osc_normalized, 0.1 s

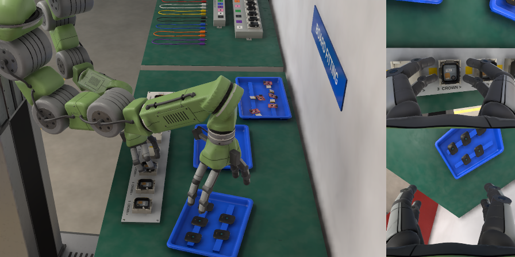R 596 -383 1052, 0 0 -100, 65 76 0, 126, tips 18 -74 147, 18 74 147, -18 74 147, -18 -74 147. L 357 -25 836, 39 -12 -92, 4 -99 15, 55, tips 18 35 135, 18 -36 136, -18 -33 135, -18 33 135. Base. Camera 653 -1370 1883, -10 83 -55, 99 12 0

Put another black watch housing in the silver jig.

[0.000, 0.000, 0.000, 0.000, 0.000, 0.000, -1.00, 0.000, 0.000, 0.000, 0.000, 0.000, 0.000, 0.000, 0.000, 0.000, 0.000, 0.000, 0.000, 0.013, 0.006, 0.040, 0.007, 0.009, 0.000, 0.13, 0.000, 0.000, 0.000, 0.000, 0.000, 0.000, 0.000, 0.000, 0.000, 0.000, 0.000, 0.000, 0.000, 0.000, 0.000]
